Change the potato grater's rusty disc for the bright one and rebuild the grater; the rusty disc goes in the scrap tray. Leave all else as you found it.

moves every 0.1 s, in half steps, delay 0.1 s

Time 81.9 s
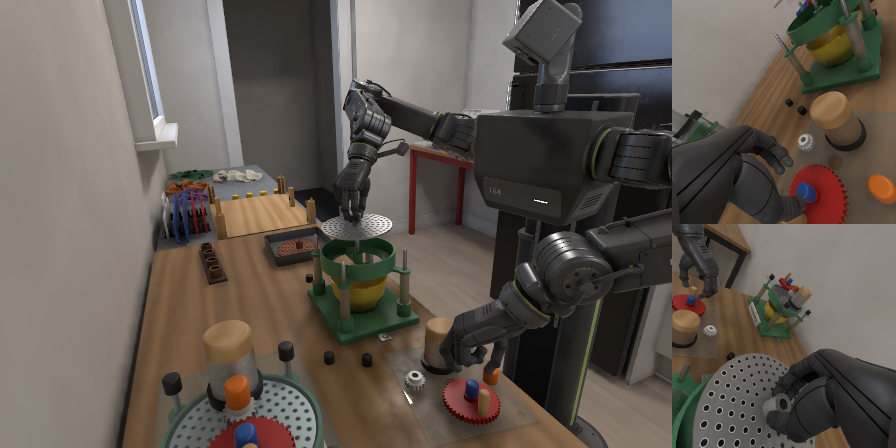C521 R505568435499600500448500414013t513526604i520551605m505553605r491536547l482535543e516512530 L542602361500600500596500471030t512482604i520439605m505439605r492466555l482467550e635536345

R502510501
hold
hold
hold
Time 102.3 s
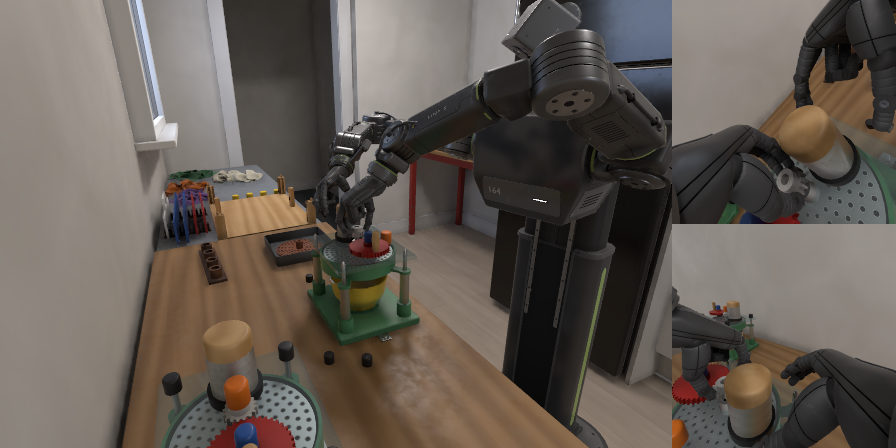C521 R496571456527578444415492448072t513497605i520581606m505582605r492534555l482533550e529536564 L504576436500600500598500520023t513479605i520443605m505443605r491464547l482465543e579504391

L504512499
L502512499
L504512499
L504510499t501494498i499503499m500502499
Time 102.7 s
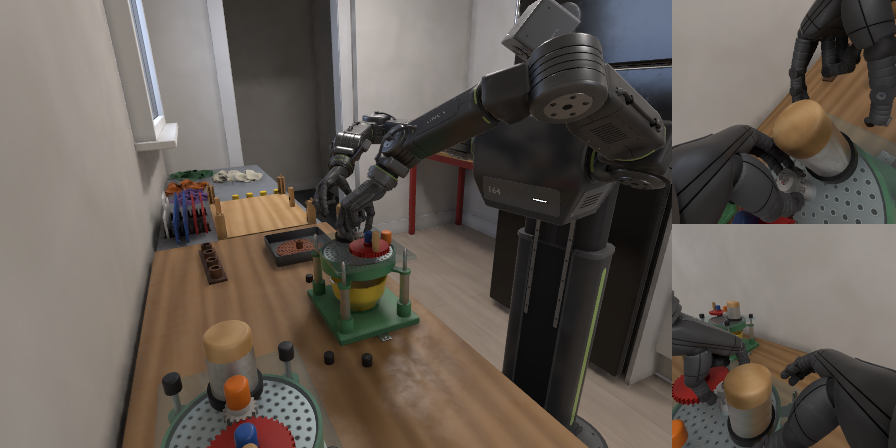C521 R496571456527578444415492448072t513497605i520581606m505582605r492534555l482533550e529536564 L504578436500600500598500520023t513479605i520443605m505443605r491464547l482465543e579505391

L504508499t500499500i500500501m500501500
Lt500501500i500499500m500499500
Lt500501500i500499500m500498500
Lt500502500i500498499m500497500
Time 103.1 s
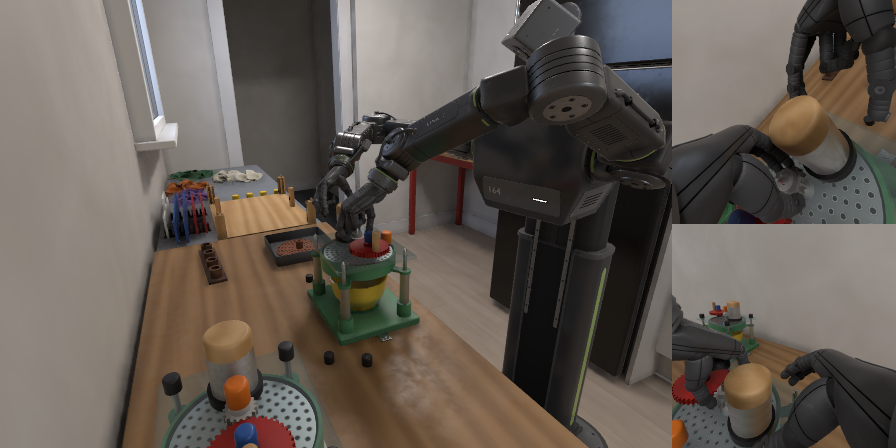C521 R496571456527578444415492448072t513497605i520581606m505582605r492534555l482533550e529536564 L504579435500600500598500520026t513481605i520442606m505442605r491464547l482465543e578506391

Lt500503500i500497500m500497500
Lt500506500i500493500m500493500r500500502l500501503
Lr500501503
Lt500503500r500502506l501502505
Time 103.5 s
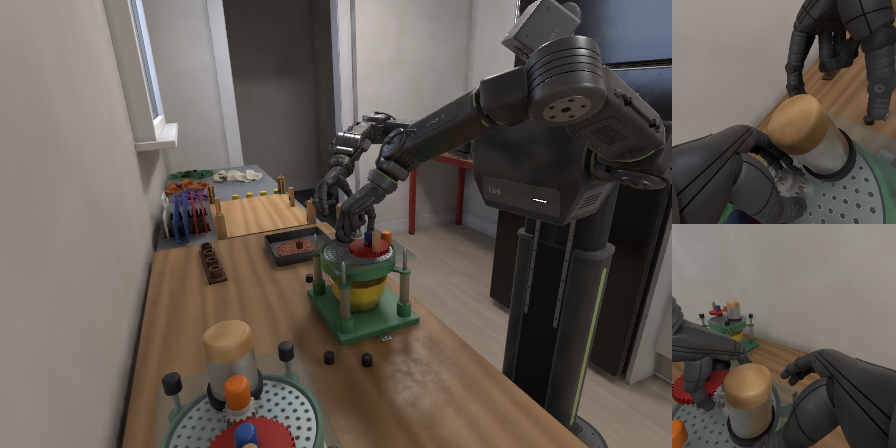C521 R496571456527578444415492448072t513497605i520581606m505582605r492534555l482533550e529536564 L504579435500600500598500520036t513485605i520437606m505436605r491464548l481465544e578506391

L502494499m500499500l500500503
L502474499r500500503l500500501
L502446499r500500502l500500501e515476502
L504414499501506502500e524464497
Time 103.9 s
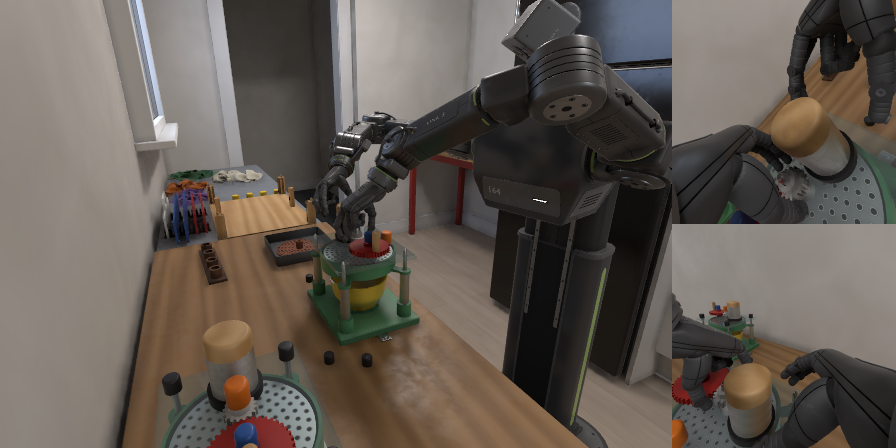C521 R496571456527578444415492448072t513497605i520581606m505582605r492534555l482533550e529536564 L504578435500600500598500520040t513487605i520434606m505434605r491466553l481466547e578506391

L506390500501512502500r500500502e533460490
L520384503500524500500l501500501e539464478
L539398505500536500500t500497500i500503500m500503500l501501502e544472464
L566442512500544500500t500496500m500502500l501501501e546484451
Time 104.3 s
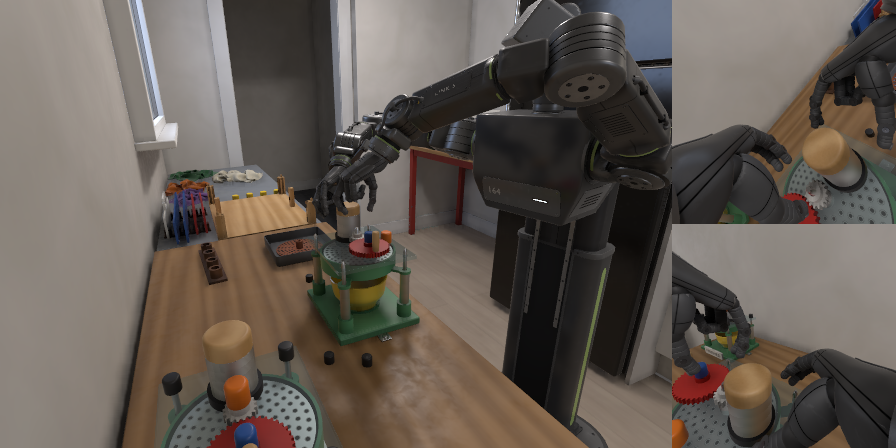C521 R496571457527578444415492448072t513497605i520581606m505582605r492534555l482533550e529536564 L506561436500600500599500512040t513487605i520434606m505434605r491466555l482467549e583500389

L584492517500548500500t501491499i499505499m500504499r500500498l500500499e542496446
L582544517500548500500t500498500i500502500m500501500r501500500l500500501e526518446
L567578513500546500500t500501500i500499500l500500501e509536453
L544588508501542498500i500499500r500500501e495546462
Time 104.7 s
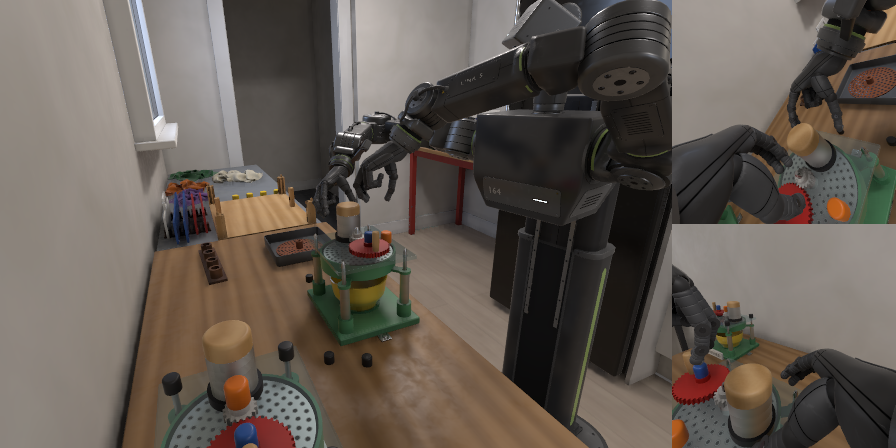C521 R496571456527578444415492448072t513497605i520581606m505582605r492534555l482533550e529536564 L517560438499600500599501486031t513482604i520439605m505438605r492466555l482467550e590498381

L524578503501534498500i500499500
L511552501
L506528500500510500500
hold
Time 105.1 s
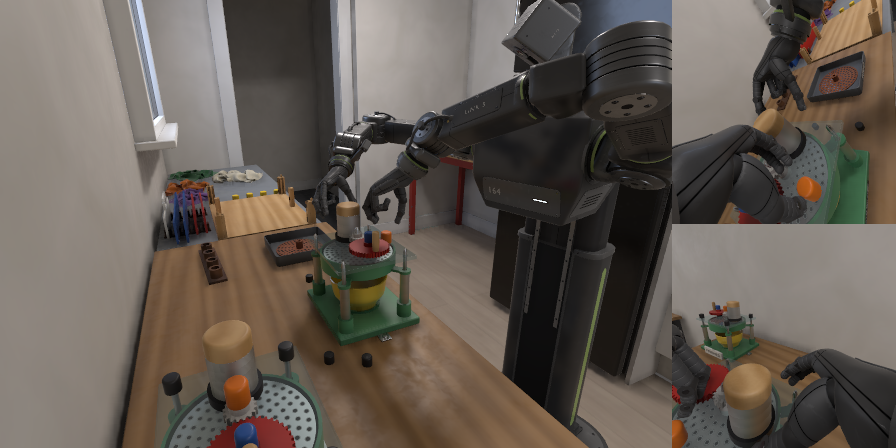C521 R496571456527578444415492448072t513497605i520581606m505582605r492534555l482533550e529536564 L521572439500600500595500469034t513484604i520437605m505437605r492466556l482467550e589504376

L504502501
hold
hold
L502514499
L502530499
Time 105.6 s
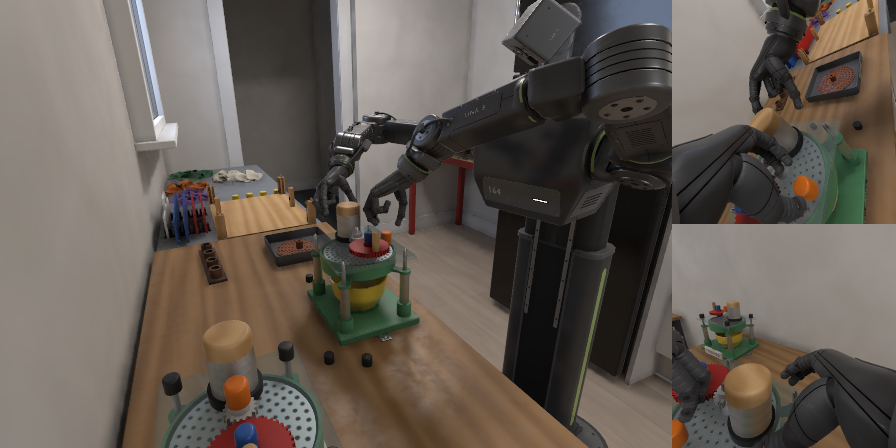C521 R496571456527578444415492448072t513497605i520581606m505582605r492534555l482533550e529536564 L521572439500600500595500468034t513484604i520437605m505437605r492466556l482467550e589505376

L502540501
L502538501t500497500i500503500m500503500
L502532501t500492500i500508500m500508500
L502524499t500488500i500512500m500512500
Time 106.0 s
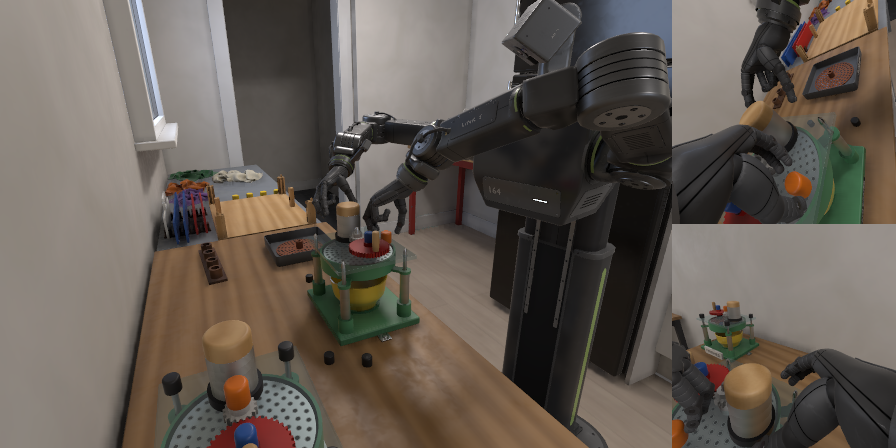C521 R496571456527578444415492448072t513497605i520581606m505582605r492534555l482533550e529536564 L521578439500600500595500468033t513483604i520438605m505438605r492466556l482467550e587508376

L504516499t500496499i500502499m500502499r500500499l500500499
Lt500501500i500502500m500501500r500500499l501500500
Lt500496499i500503499m500503499
Lt501491498i499506499m500506499r500500498l500500499
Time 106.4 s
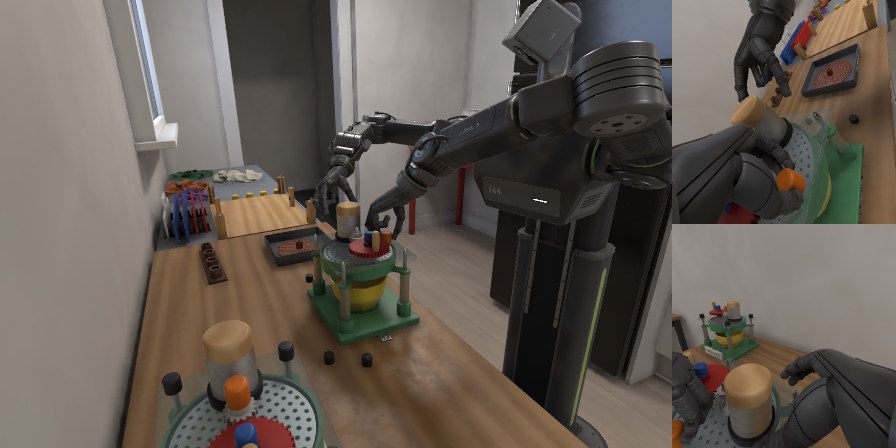C521 R496571456527578444415492448072t513497605i520581606m505582605r492534555l482533550e529536564 L521581439500600500595500468021t513477604i520445605m505444605r492466555l482467550e586510376

Lt501487497i499506499m500506498l500500498
Lr500500497
Li499506498l501500498
Lr500500498l501500498
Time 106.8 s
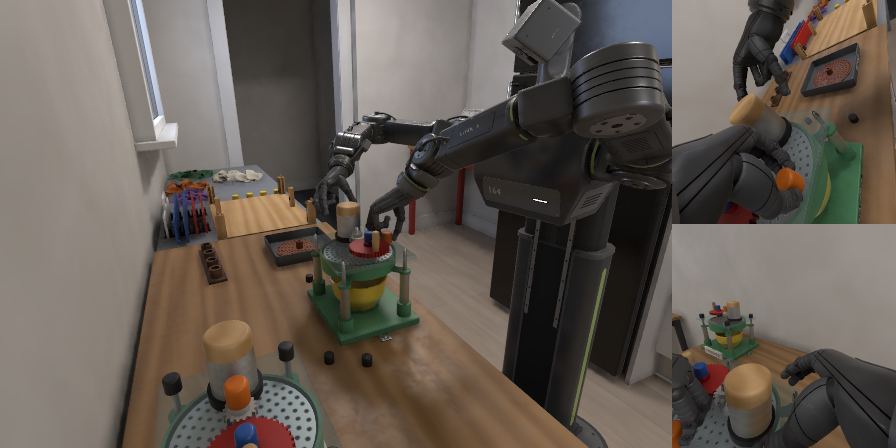C521 R496571456527578444415492448072t513497605i520581606m505582605r492534555l482533550e529536564 L521581439500600500595500468017t513476604i520446606m505446605r492466553l482467548e586510376

L501486496r500500498
L497458490r500500498l500500498e515478500
L491438478500490500500e521468500
L482434460500476500500r500500498l500500498e523466501
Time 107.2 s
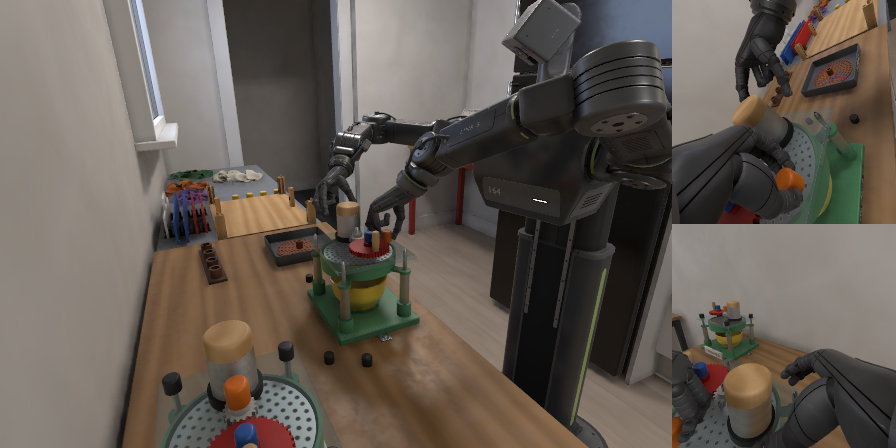C521 R496571456527578444415492448072t513497605i520581606m505582605r492534555l482533550e529537564 L520579439500600500595500468017t513476604i520447605m505446605r492466551l483467546e587509375

L467440453500462500500e513470509
L453448460500452500500e497476524
L439456483500448500500e476480547
L433468514501448502500e457484571
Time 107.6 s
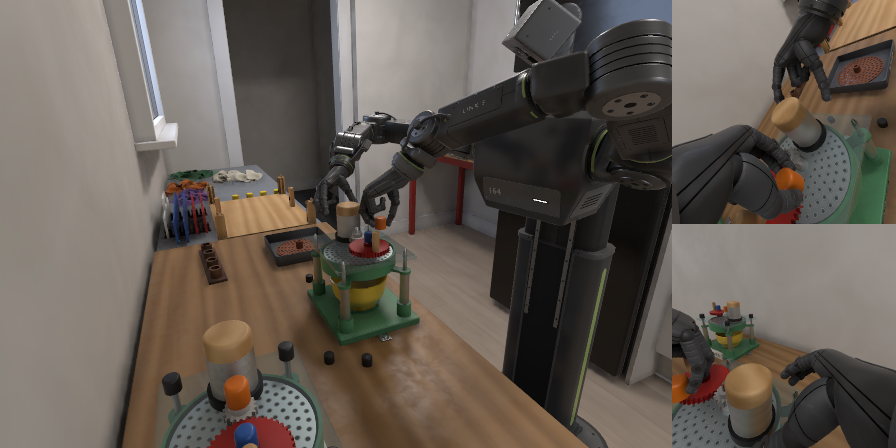C521 R496571456527578444415492448072t513497605i520581606m505582605r492534555l482533550e529537564 L516570432500600500599500485017t513476604i520447605m505446605r492467549l482467544e590504377

L442488528501452502500r500499499l500499499
L462512528499458502500
L480524516499470502500
L493520506
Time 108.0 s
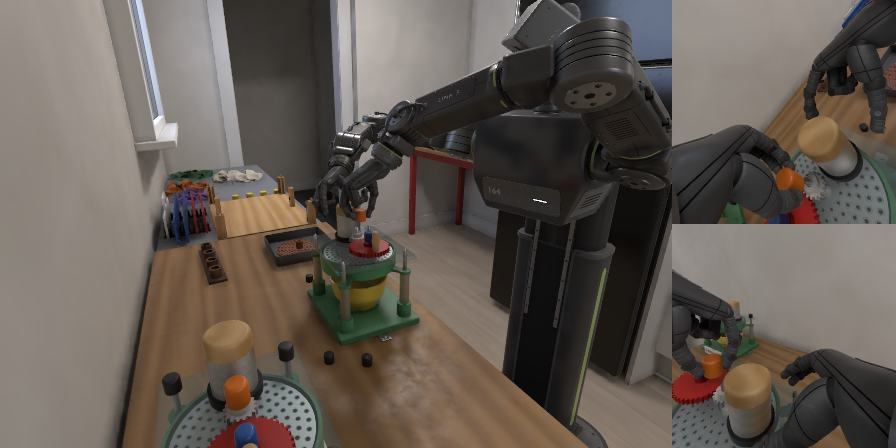C521 R496571457527578444415492448072t513497605i520581606m505582605r492534555l482533550e529537564 L506567435500600500599500512017t513476604i520447605m505446605r492466548l482466543e583502387

Lr499499499l500499499
hold
hold
hold
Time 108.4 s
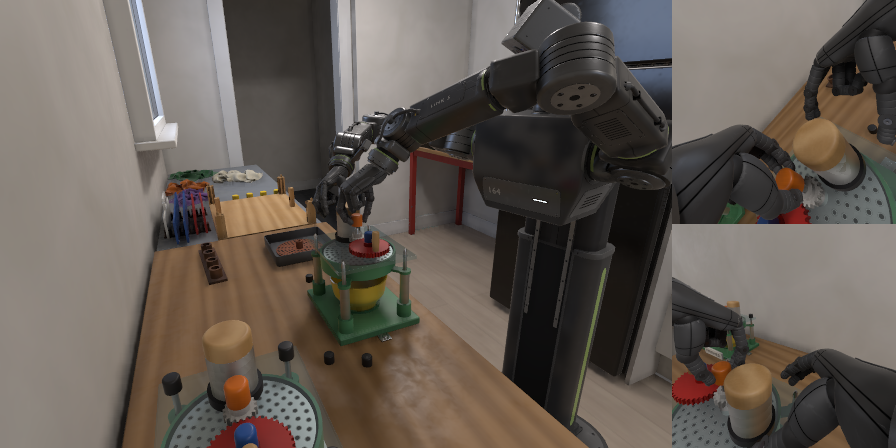C521 R496571456527578444415492448072t513497605i520581606m505582605r492534555l482533550e529536564 L504569435499600500598501519017t513476604i520447605m505446605r491465547l482465543e581502390

hold
L504500499
L504502499
L504506501
L504508501
L504510501
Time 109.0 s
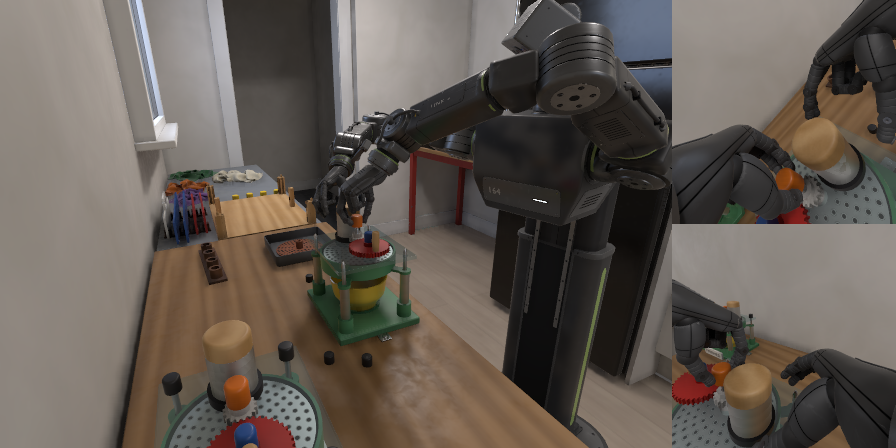C521 R496571456527578444415492448072t513497605i520581606m505582605r492534555l482533550e529537564 L504570436499600500598501519017t513476604i520447605m505446605r491465547l482465542e581503390

L504510499
L502510499
L502510499
L502510499t501491498i500504499m500504499r500499500
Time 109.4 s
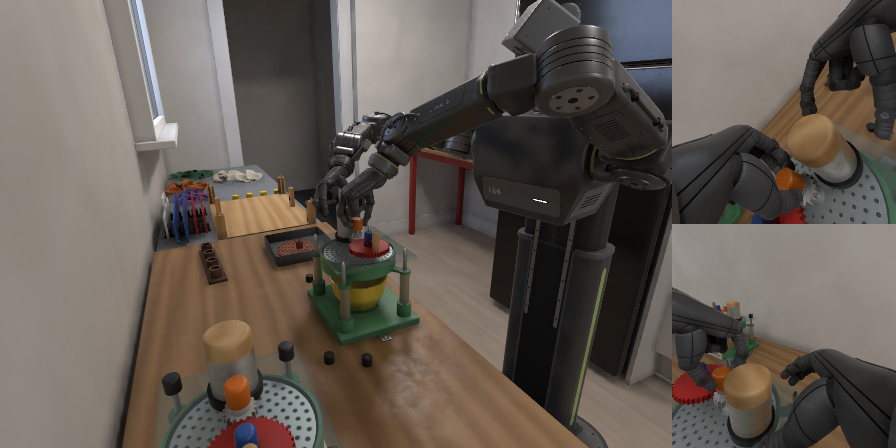C521 R496571456527578444415492448072t513497605i520581606m505582605r492534555l482533550e529537564 L505572436499600500598501519017t513476604i520447605m505446605r491465547l482465542e580503390

L504508499t500497500i500502500m500501500
L504506499t500501500i500499500m500499500r500501500
Lt500501500m500499500r500501500
Lt500502500i500498500m500498500
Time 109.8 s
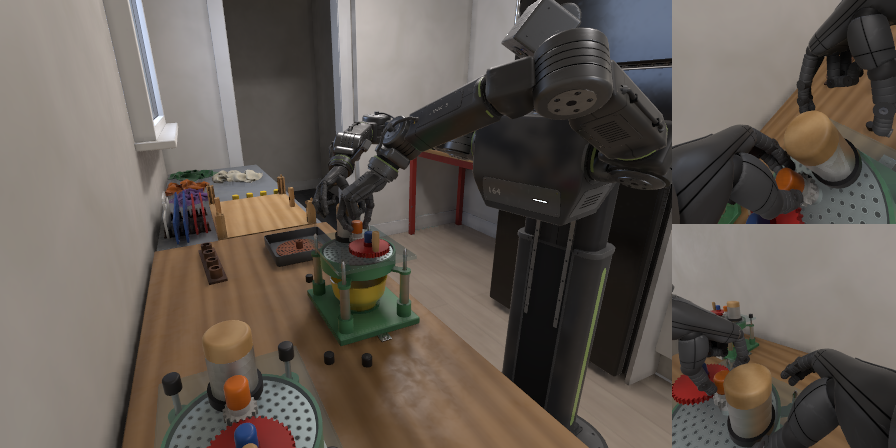C521 R496571456527578444415492448072t513497605i520581606m505582605r492534555l482533550e529536564 L504573436499600500598501519019t513477605i520446605m505445605r491465547l482465542e580504390

Lt500502500i500497500m500497500
Lt500505500i500495500m500495500r500500501l500500501
Lt500504500i500495500r500501503l500501503
Lm500497500r500499504l500502505
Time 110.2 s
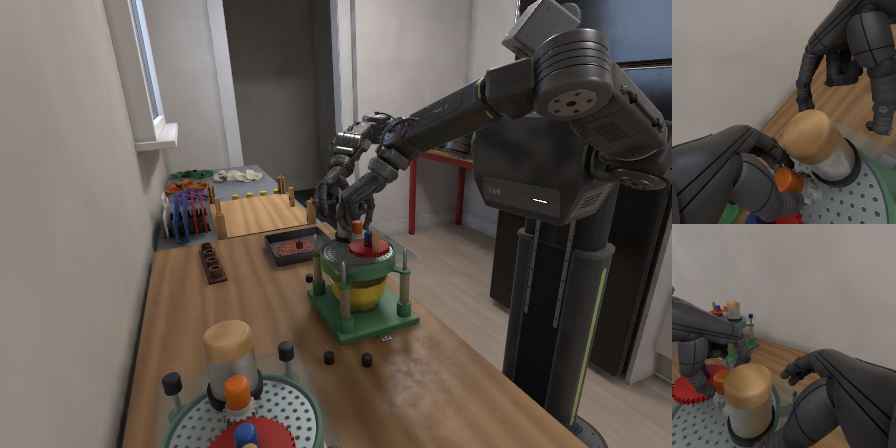C521 R496571456527578444415492448072t513497605i520581606m505582605r492534555l482533550e529537564 L504574436499600500598501519025t512480605i520442605m505442605r491465547l482465543e580504390

Lr500501505l500501503
L504492501
L504478499r500501503l501500501
L504466499t500494500i500505500m500505500r500500503l501501503
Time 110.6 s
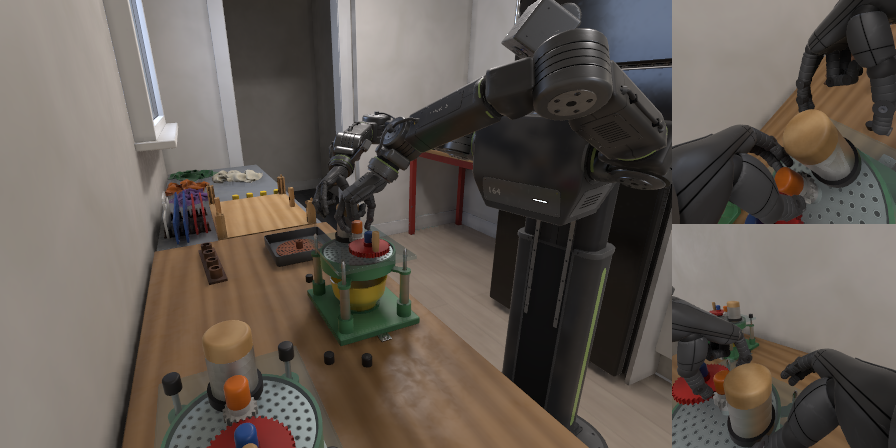C521 R496571456527578444415492448072t513497605i520581606m505582605r492534555l482533550e529537564 L505573436499600500598501519031t512483605i520439605m505439605r492466553l481467547e580504390

L502458499e509482503
L504464501t500494500i500505500m500506500l500500502
Lt500495500i500505500m500506500
L504492499t500495500i500505500m500506500
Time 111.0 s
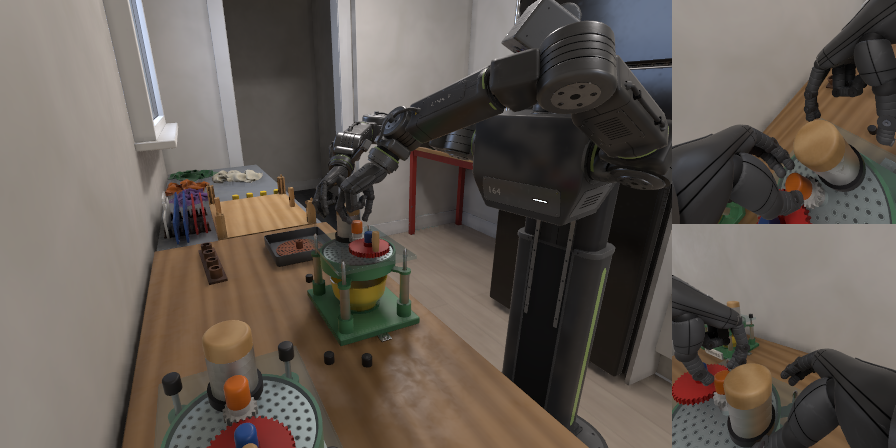C521 R496571456527578444415492448072t513497605i520581606m505582605r492534555l482533550e529536564 L505568436499600500598501519020t512477605i520444605m505444606r492466555l482468550e581502390

L504500499t500495500i500505500m500506500
L504504499t500495500i500506500m500506500
L504506499t500495500i500506500m500506500
L504508499t500494500i500506500m500506500
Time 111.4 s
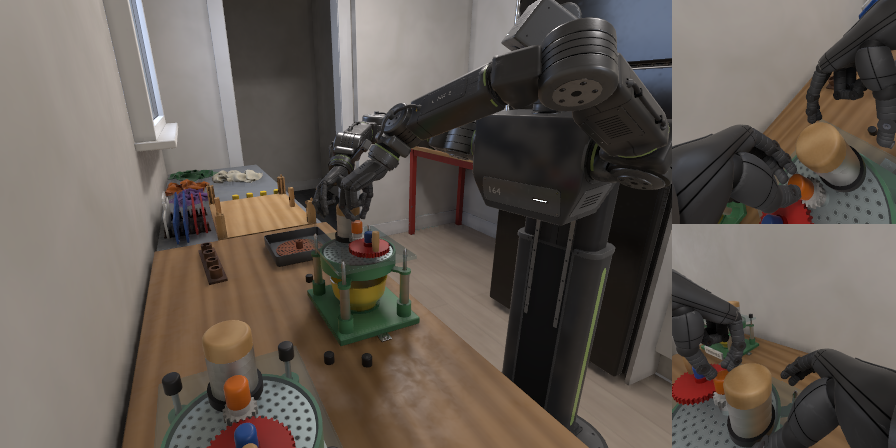C521 R496571456527578444415492448072t513497605i520581606m505582605r492534555l482533550e529536564 L505567436499600500598501519008t513471605i520450606m505452606r492466556l482467550e582501390

L502512499t500494500i500506500m500505500
L499518498t500497499i499502499m500502499
L499524498t501492497i499505498m500504498r500500499l500500499
L499528498t501490497i499506498r500500498l500500498
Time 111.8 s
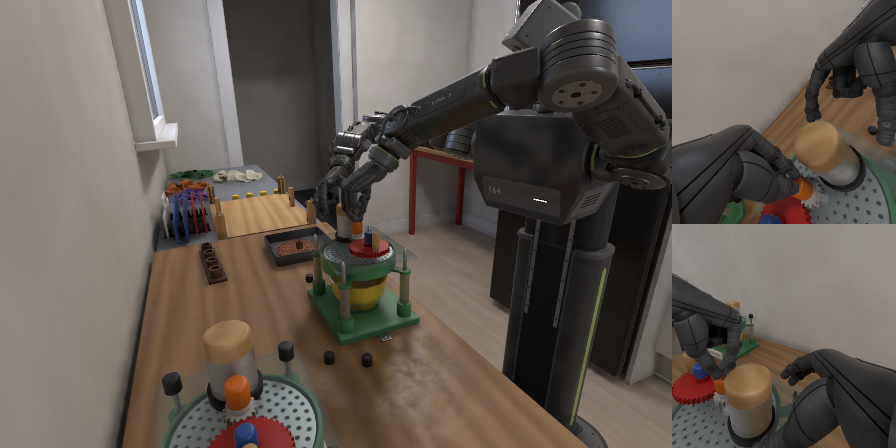C521 R496571457527578444415492448072t513497605i520581606m505582605r492534555l482533550e529536564 L505568436499600500598501519000t513467605i520456606m505458605r492466556l482467550e581502390

L497532497t501486495i499506497m499505498r500500497l501500498
L497534497t501487496l501499498
Lt501490497i499503499m499502499r500500498l501499498
Lr500500498l500500498
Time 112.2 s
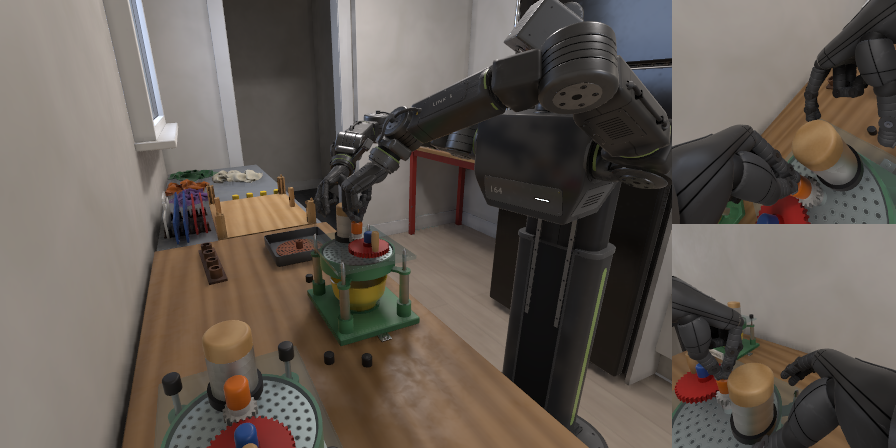C521 R497571457527578444415492448072t513497605i520581606m505582605r492534555l482533550e529536564 L505569436499600500598501519000t512465605i520461604m505460604r492466553l482467548e581503390

Lr500500498l500500498
Lt502490497r500499498
Lm500503499l500499499
R493502498t500503500i500498500m500498500 L496530495t502491497i499501499m500502499
R482510503505492503500t500508500i500493500m500492500 L498512494t501497498i501496500m501497500r500500501l500500501
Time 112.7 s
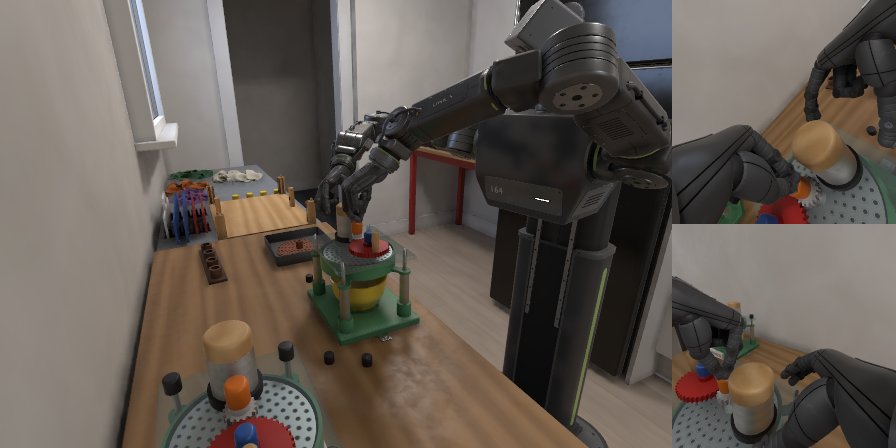C521 R497571457527578444415492448072t513497605i520581606m505582605r492534555l482533550e529536564 L505569436499600500598501519000t512465605i520461605m505460604r492466550l482466545e580503390

R468520512509484510500t500512500i500489500m500489500 L501492496t501508500i501486501m501487501r500501502l500501503
R454530522515476516500t499511500i500490500m500488500 L498468488t501516500i502481501m501481501r500502503e514484498
R447536531519468521500t499511500i500490500m500488500 L496452474500502500500t501515501i501479501m500484501r500501503l500500503e518482490
R446540535522464525500t500506500i500493500m500492500 L487464443500510500500t500510500i499486500
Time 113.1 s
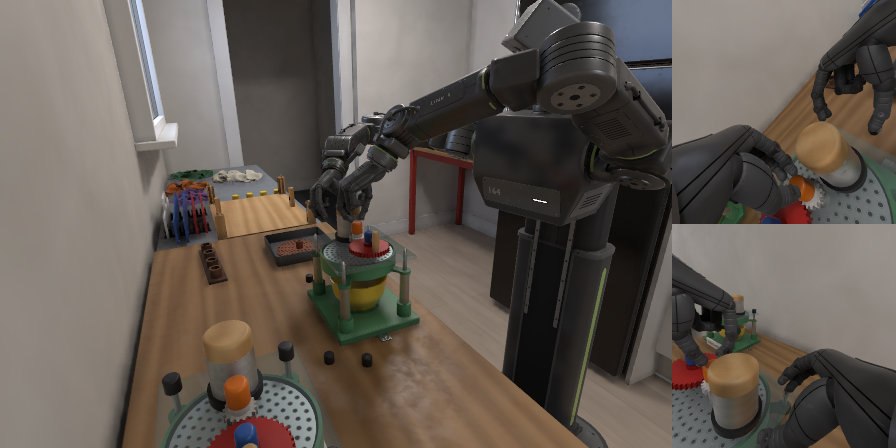C521 R491575459528582450421491440047t513510605i520570606m505569606r492534555l482533550e529537564 L504567435500600500598500519017t513475605i521448606m506445605r492467553l482467548e581502390

R446544537523462527500t500504499i500498499m500498499 L476494413500520500500i499495500
R448552534523462529500t500499500i500497500m500498500 L464528388500528500500r500500501
R448560530523462529500t500503500i500496500m500497500 L457548377500532500500
R456568528523462529500t500502500i500498500m500498500 L454558374501532502500r500499501l501501501e504578436
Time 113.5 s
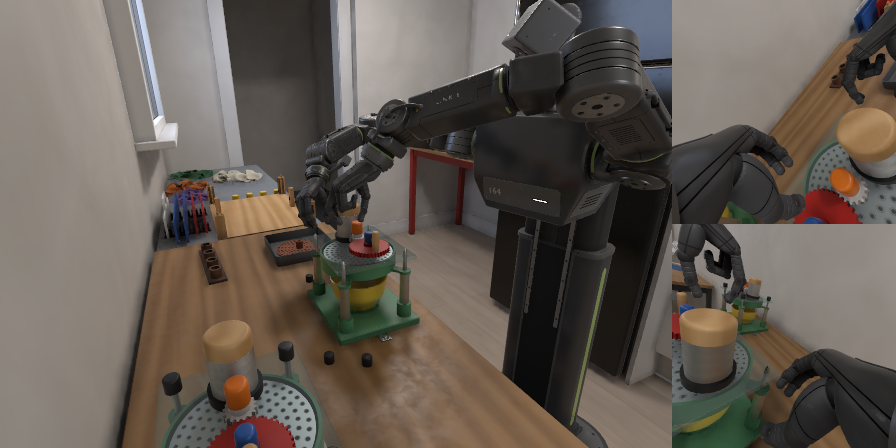C521 R482582466524591467436489424037t513514604i520564605m505563605r492534555l482533550e526537561 L500566422500600500600500508030t512482604i520439606m505439605r492467554l482466549e584505382

R464574525523462529500t501509499i500496499m500496499r500500498l500500499 L457562377501532502500r500499501e501580448
R473578521523462529500t500499500i500499500m500499500r500500501l500499500 L462574386499532502500
R479582515523462527500t500503500i500497500m500498500r499500500 L467588397499534502500
R488586508524462526500t500499500i500500501m500501500r500500501l500500501 L472606414499534502500
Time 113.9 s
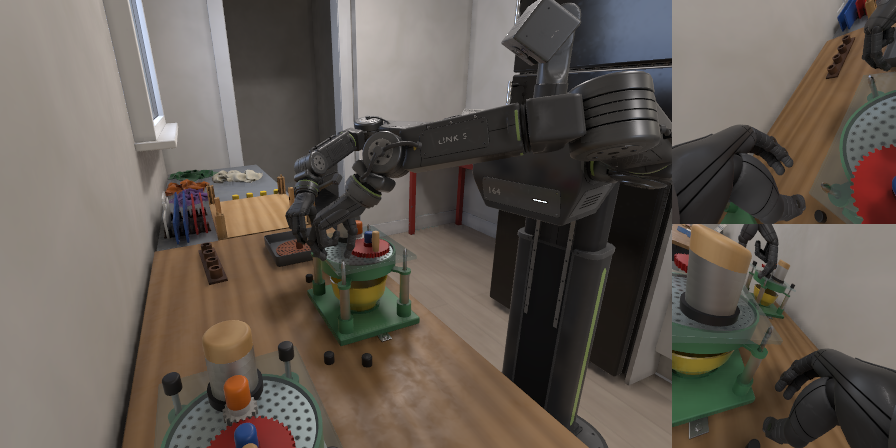C521 R475595470515597483456491411029t513518604i520560605m505560605r492534555l482533549e523539557 L492577403500600500600500490030t512482604i520439606m505439605r492466555l482467550e585518373

R493586504524462526500e475514464 L480622433498532501500
R498578501522466525500t500499500i500501500e477510465 L487634458498532501500
R502562499516472520500e483508470 L496636478499532502500
R504540499510482514500 L502622491499528502500
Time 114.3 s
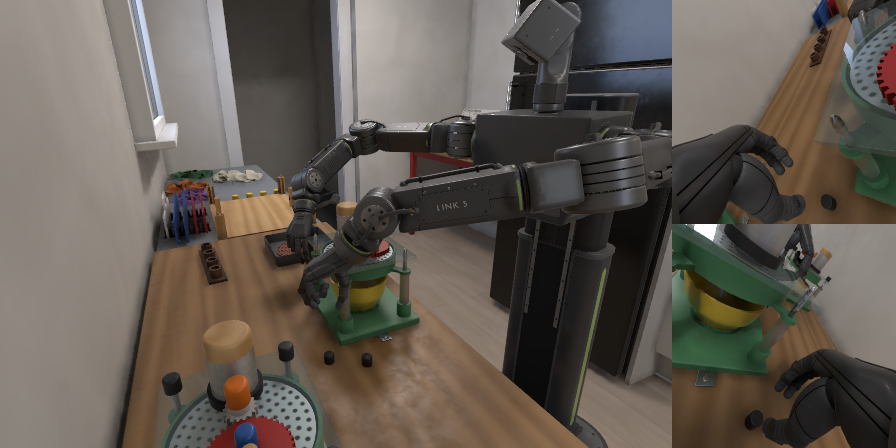C521 R473608471504600497476498403030t513518604i520560606m505561605r492534555l482533550e519541552 L488596392500600500596500472030t512482604i520439606m505439605r492466555l482467550e582535370

L503598497501524502500
L504562499
L504532501
hold
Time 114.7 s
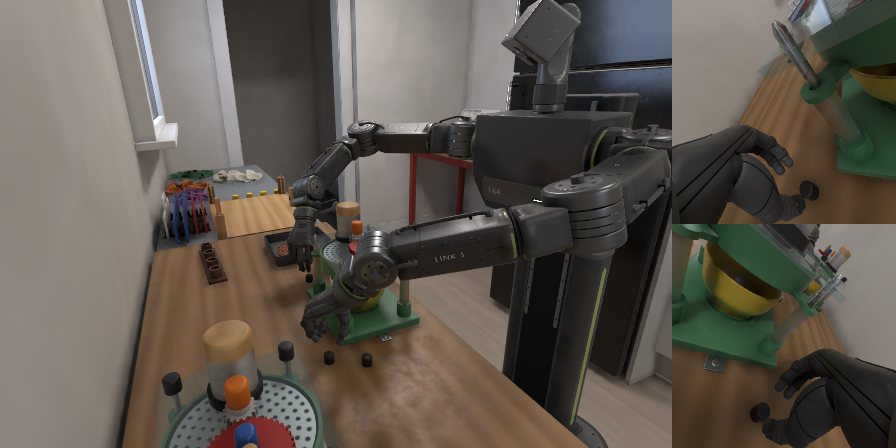C521 R473612471499600501481500402030t513518604i520560605m505561605r492534556l482533550e518542550 L488611392500600500592500460030t512482604i520439606m505439605r492466555l482467550e581549372

hold
hold
hold
R504514501 L504516499
R506530500 L504532499
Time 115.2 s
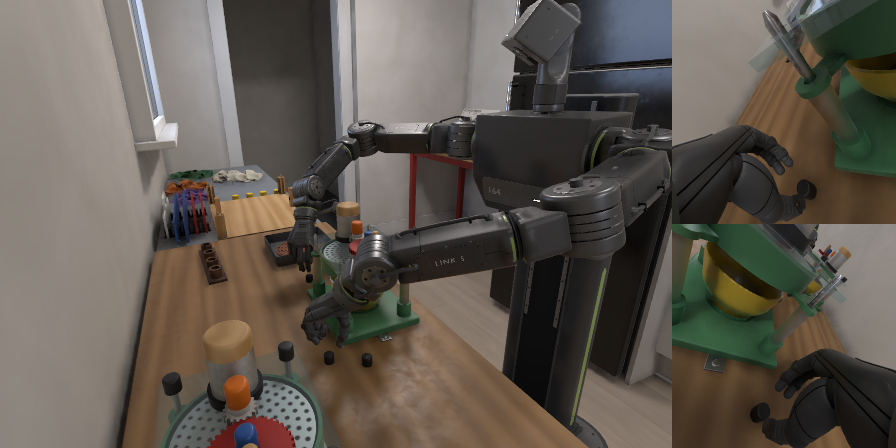C521 R473612471499600500481500402030t513518604i520560605m505561605r492534556l482533550e518542550 L488612392500600500592500460030t512482604i520439606m505439605r492466555l482467550e581550372

R506540500 L504540499
R504540499t500502500i500497500m500498500 L502538499t500497500i500504500m500503500
R502532499t500508500i500491500m500492500 L502532501t500492500i500509500m500509500
R502524499t500511500i500489500m500489500 L502526501m500507500
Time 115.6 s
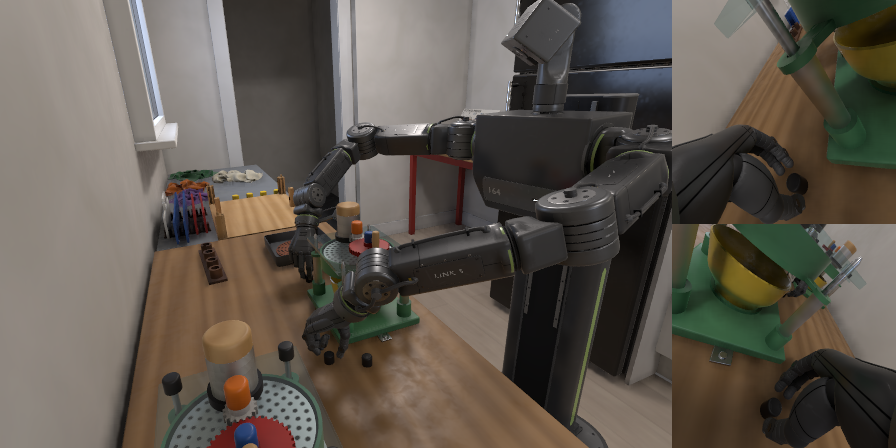C521 R474618471500600501481500402027t513519604i520559605m505560605r492534556l482533550e517544549 L488618392500600500592500460026t512480604i520441606m505441605r492466555l482467550e580554373

R504514499t500509500i500494500m500491500 L504516501t501494499i500503499m500503499r500500499l500500499
Rt500498500m500498500 Lt500499500i500503500m500502500r499500500l499500500
Rt500503499i500497499 Li500502500m500501500
R502504501t501509497i499495498m500498498r500500498l500500498 Lt500495499i499505499m500503499
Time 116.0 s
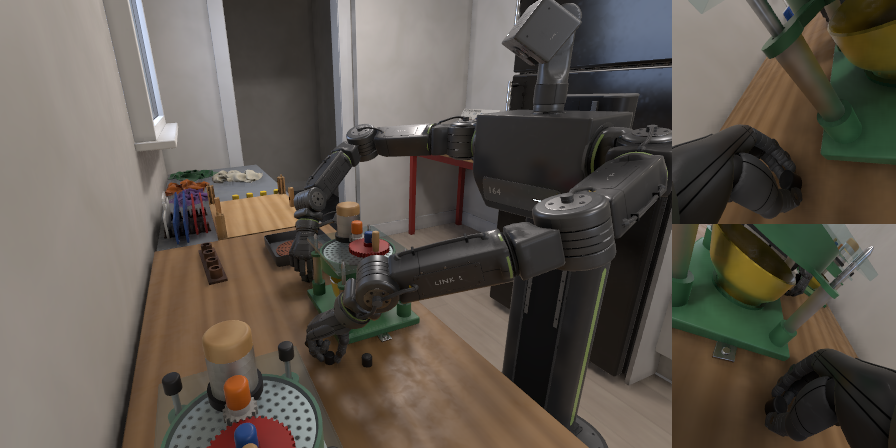C521 R474621471499600500481500402016t513524605i520552606m505552605r492534556l482533550e517545548 L488621392500600500592501460016t513475604i520447606m505447605r491466555l482467550e580556374

Rt501513496i499495498m500496498 Lt501490497i499506498m500505498r501500497l501500498
Rt501508498i499497499m500498499r500500497l501500498 Lt501488496m500505498
Rt501506498l501500498 Li499506498m500505498l501499498
Rr500500498 Lr500500498l501499498
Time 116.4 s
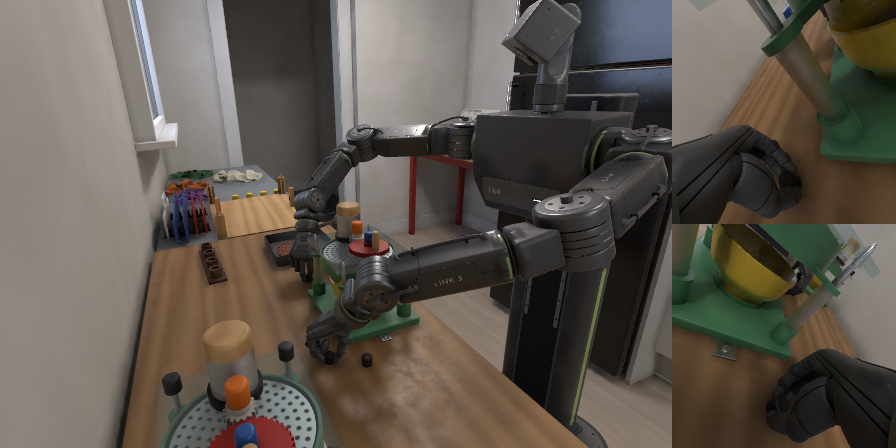C521 R474621471499600500481500402013t513526604i520551605m505552605r492534553l483533548e517545548 L488621392500600500592500460012t513473604i520449605m505448605r492466553l482467548e580556374

R502486499r500500498l500500498 L502486499t501492498r500500498e499486502
R502464499 L502460499t501494499i499504499m500504499r500500498l500500498
R504432499r500500498l500500498 L502426501498504501500r500500498l500500498
R504400499 L506396500498510501500t501492498m500503499r500500498
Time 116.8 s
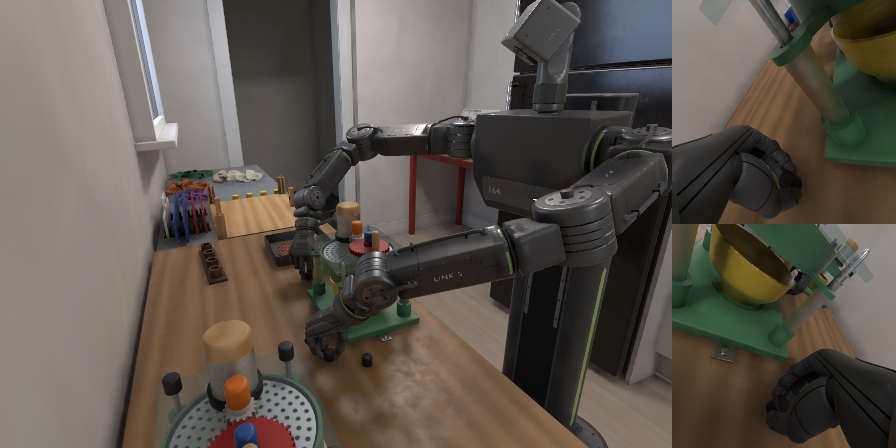C521 R473618471499600501481500402013t513526604i520551605m505552605r492533551l482533546e517545548 L488618392500600500592501460013t513474604i520449605m505449605r492466550l482466546e580554374

R505380496i500496499m500497499r500501498l500501498 L506374500500516500500l500500498
R507370494t500507499i499495499e510458514 L506362500500518500500
R509368483t500508498m500496498e505456503 L508360512500520500500t500491498i499505499r499499499l500499499e500436494
R516372468t501510497i499494498r499501499l500501499 L514364527500520500500t500490497i499505498m499504498l500499499e499434498
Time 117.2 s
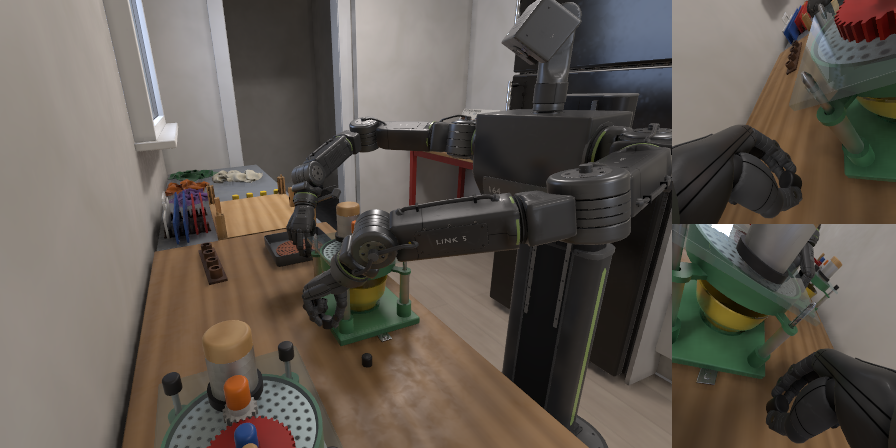C521 R474600471499600500481500402013t513526604i520551606m505552605r492534549l482534544e519539552 L488599392499600500588500453013t513474604i520449605m506448605r492466549l482466544e581545371

R521380450 L526378551500522500500t500489497i499506498m499505498e506432498
R527390431m500496499 L539396574502522499500r500499499
R534402417r500501499 L544422585500520500500
R537410406 L542448584502516499500t501490497r500499499
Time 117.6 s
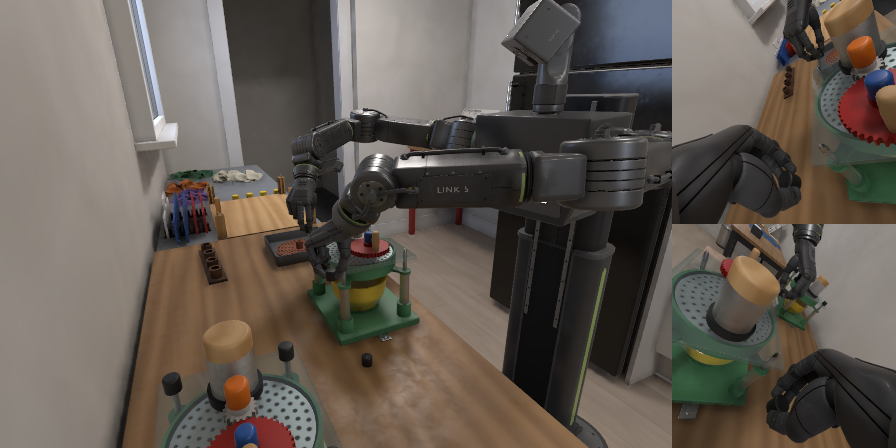C521 R477581463499600500481500402012t513526604i520551605m505552605r491535548l482535543e519532550 L492580400499600500582500443012t512473604i520449605m505448605r492465548l482465543e583534370

R534438412e478462440 L534470565502512499500
R526480434e481478449
R517510459e489490472 L511494517
Lt501493498i499504499m501503499r500499500
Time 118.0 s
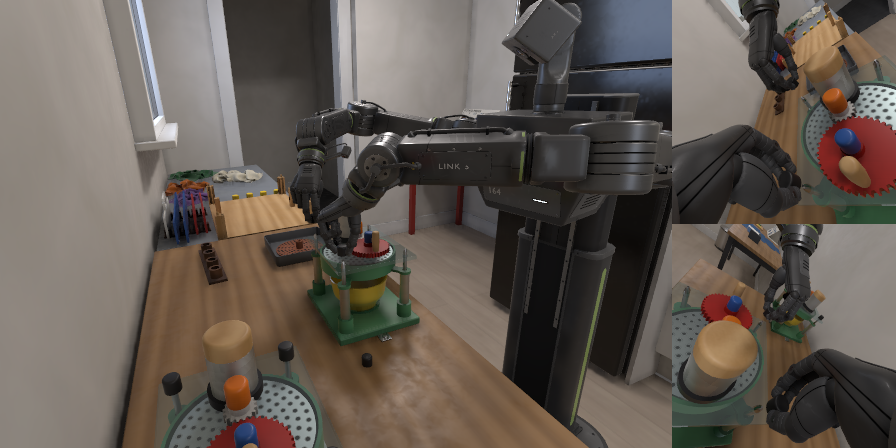C521 R481573450499600501481501402012t513527604i520551605m505552605r492536547l482535543e515526541 L497575410499600500578501438012t512473604i520449605m505448605r492465547l482465543e584529369

R507510494
hold
hold
hold
